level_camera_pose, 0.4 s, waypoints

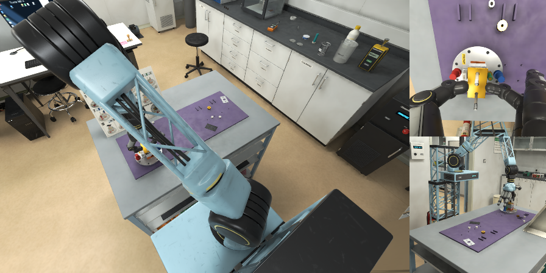R -312 821 556, -2 100 0, 85 2 53, 32, tips 0 -30 158, 30 109 170, 0 25 160, -30 109 170. Base. Camera 913, 0 80 61, 100 0 0
R422705389498600500585502553032t500500500i500500500m500500500r500500500 B500500500

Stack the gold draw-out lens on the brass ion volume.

R422705389497600500585502553037t500497500i500504497m500503500r500504497
